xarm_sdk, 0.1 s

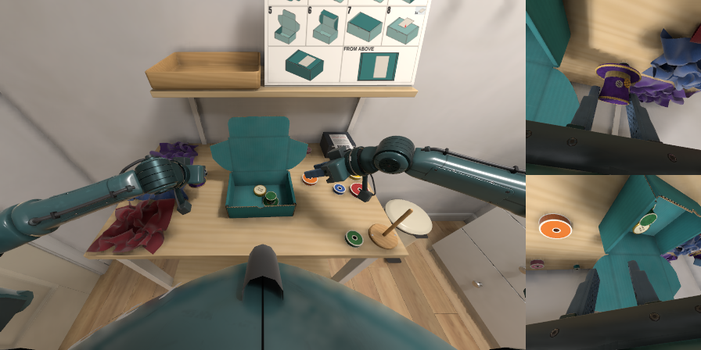R 489 -154 155, 48 54 -69, -68 73 9, 40. L 501 215 130, 72 3 -70, -3 100 0, 37. Base. Head 0 46. Camera 109 0 527, 70 0 -72, 0 -100 0
right.set_servo_cartesian([488.9, -154.3, 155.3, 172.7, 45.8, -142.2])
right.set_gripper_position(307)
left.set_servo_cartesian([501.1, 215.4, 130.1, 179.7, 45.7, -178.4])
left.set_gripper_position(283)
base.move(0.0, 0.0, 0.0)
head.move(0.0, 45.8)

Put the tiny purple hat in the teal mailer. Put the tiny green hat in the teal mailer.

right.set_servo_cartesian([508.7, -172.3, 160.9, 173.1, 48.3, -132.9])
left.set_servo_cartesian([487.3, 159.4, 136.4, 179.6, 43.7, -178.5])
left.set_gripper_position(264)
base.move(0.1, 0.0, 0.0)
